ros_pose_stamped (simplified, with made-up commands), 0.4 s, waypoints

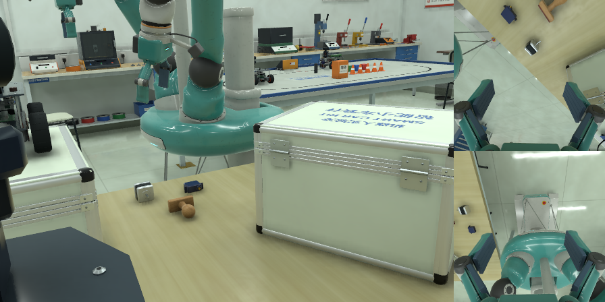R 433 70 408, 0 0 -100, 0 -100 0, 96. L 317 491 279, 6 -27 -96, 68 71 -16, 96. Camera 573 1409 420, -41 -87 -29, -90 44 -5
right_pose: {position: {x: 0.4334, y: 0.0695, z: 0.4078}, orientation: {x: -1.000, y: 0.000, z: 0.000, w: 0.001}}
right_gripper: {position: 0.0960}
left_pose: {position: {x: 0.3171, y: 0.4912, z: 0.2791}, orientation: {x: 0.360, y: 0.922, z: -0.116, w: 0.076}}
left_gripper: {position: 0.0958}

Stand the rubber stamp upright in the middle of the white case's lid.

right_pose: {position: {x: 0.4332, y: 0.0695, z: 0.4078}, orientation: {x: -1.000, y: 0.000, z: 0.000, w: 0.000}}
left_pose: {position: {x: 0.3063, y: 0.5528, z: 0.1856}, orientation: {x: 0.540, y: 0.816, z: -0.162, w: 0.129}}
left_gripper: {position: 0.0518}
